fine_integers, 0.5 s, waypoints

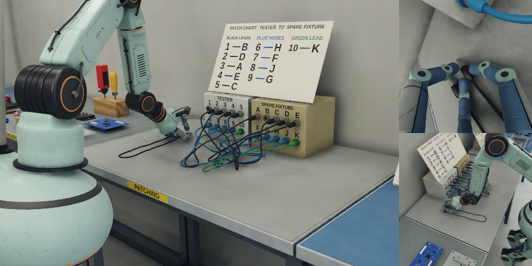R 536 176 16, 79 8 -61, -60 -6 -79, 20, tips 0 -21 146, 15 6 145, -16 6 145. Base. Camera -468 -923 415, 68 69 -26, 70 -71 -4
53603,17643,1597,-17396,15729,-7730,1952,0,-2051,14630,1489,617,14490,-1552,604,14513,0,0,0

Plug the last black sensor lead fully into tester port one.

53614,17621,1414,-17414,15746,-7716,1068,0,-1186,14644,194,103,14126,-249,102,14263,25,0,3
